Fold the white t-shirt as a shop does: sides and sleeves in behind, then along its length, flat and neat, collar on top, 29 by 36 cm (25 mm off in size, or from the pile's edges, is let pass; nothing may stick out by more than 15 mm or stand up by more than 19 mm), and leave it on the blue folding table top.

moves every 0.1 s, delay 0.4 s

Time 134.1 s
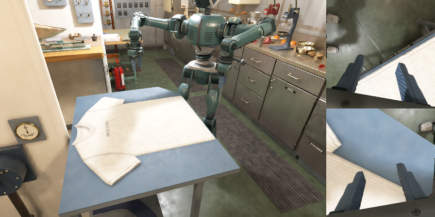C531 R454617571500600500550500587050e451550644 L580617499500600500451500413050e640546543

B503467525
B503467524
B503468524
B503470522
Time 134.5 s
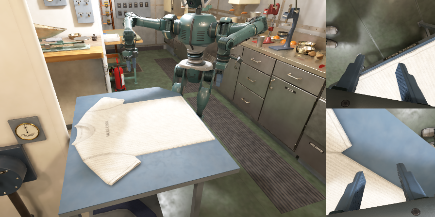C531 R446617567500600500542500591050e437550640 L578616506500600500458500409050e634546555

B503472521
B503474520
B503475519
B502477517
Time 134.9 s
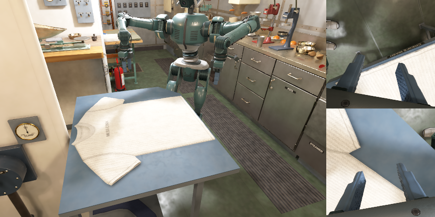C531 R440617563500600500535500594050e425550635 L576616512500600500465500406050e628546565

B502479516
B502481514
B502483512
B501485511
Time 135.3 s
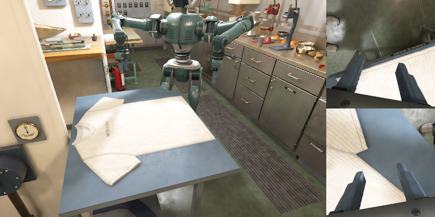C531 R435617559500600500529500596050e416550630 L574617516500600500471500404050e623546572

B501487510
B501490508
B501492506
B500494504
